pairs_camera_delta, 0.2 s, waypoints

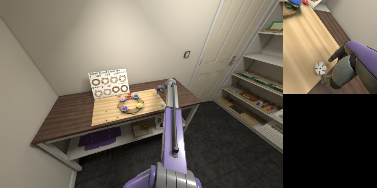R 205 -3 1088, 0 78 62, -65 -48 60, 20, tips 15 20 122, 15 74 123, 6 36 87, -8 31 78, -18 32 70. Base. Camera 735, 0 -78 -62

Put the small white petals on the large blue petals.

position x=-1 y=+4 z=+3 thumb thumb_x=+0 thumb_y=+0 thumb_z=+0 index index_x=+0 index_y=+0 index_z=+0 middle middle_x=+0 middle_y=+0 middle_z=+0 ring ring_x=+0 ring_y=+0 ring_z=+0 little little_x=+1 little_y=+1 little_z=+0 | base forward=+0 left=+0 turn_left=+0.0
